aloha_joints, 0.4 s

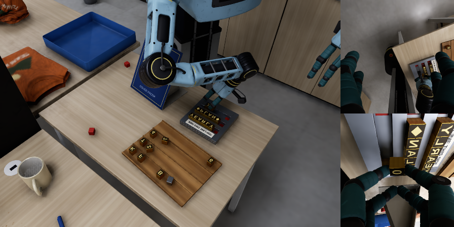R joints 46 34 -91 115 -116 103 -28, 228 -137 73, -33 -30 -90, 41 -90 15, 16, tips 19 -16 130, 19 16 131, -19 6 128, -19 -6 128. L joints 93 16 -78 77 -90 103 -29, 511 39 361, 0 0 -100, 0 -100 0, 112, tips 19 66 131, 19 -66 131, -19 -66 131, -19 66 131. Torso joints 746. Base. Camera 811 -626 836, -59 32 -75, 47 88 0
[1.618, 0.276, -1.358, 1.341, -1.579, 1.802, -0.502, 1.00, 0.019, 0.066, 0.131, 0.019, -0.066, 0.131, -0.019, -0.066, 0.131, -0.019, 0.066, 0.131, 0.809, 0.596, -1.588, 2.009, -2.033, 1.796, -0.485, 0.15, 0.019, -0.016, 0.130, 0.019, 0.016, 0.131, -0.019, 0.006, 0.128, -0.019, -0.006, 0.128, 0.746, 0.000, 0.000, 0.000]

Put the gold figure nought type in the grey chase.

[1.618, 0.277, -1.358, 1.342, -1.579, 1.802, -0.502, 1.00, 0.019, 0.066, 0.131, 0.019, -0.066, 0.131, -0.019, -0.066, 0.131, -0.019, 0.066, 0.131, 0.830, 0.562, -1.632, 2.006, -2.009, 1.768, -0.405, 0.01, 0.019, -0.005, 0.126, 0.019, -0.004, 0.123, -0.019, -0.003, 0.124, -0.019, 0.003, 0.124, 0.746, 0.000, 0.000, 0.000]
